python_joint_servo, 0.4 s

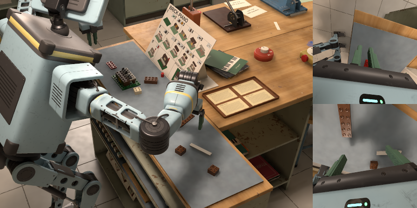R joints 104 80 -72 116 88 -93 7, 426 -424 884, 0 0 -100, 47 -88 0, 110. L joints 123 70 -91 121 92 -91 -46, 429 333 895, 0 0 -100, 99 -13 0, 18. Torso joints 361. Base. Camera -414 -1357 1993, 46 62 -63, 80 -60 0
right.servo_j([1.818, 1.396, -1.256, 2.016, 1.539, -1.624, 0.118])
right.gripper.move(0.110)
left.servo_j([2.151, 1.221, -1.593, 2.120, 1.598, -1.584, -0.798])
left.gripper.move(0.018)
torso.move(0.361)
base.move(0.000, 0.000, 0.000)

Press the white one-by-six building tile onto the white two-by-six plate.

right.servo_j([1.751, 1.503, -1.248, 1.840, 1.539, -1.557, 0.011])
